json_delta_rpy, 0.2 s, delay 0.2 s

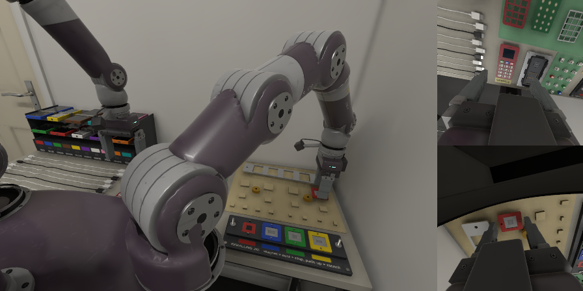R 466 -491 30, 0 0 -100, -100 5 0, 59. L 332 92 144, 0 0 -100, 0 -100 0, 94. Base. Camera -128 -286 438, 88 19 -44, 22 -98 1

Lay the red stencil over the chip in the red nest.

{"right": {"position": {"x": 0.1, "y": -0.2, "z": -3.5}}}
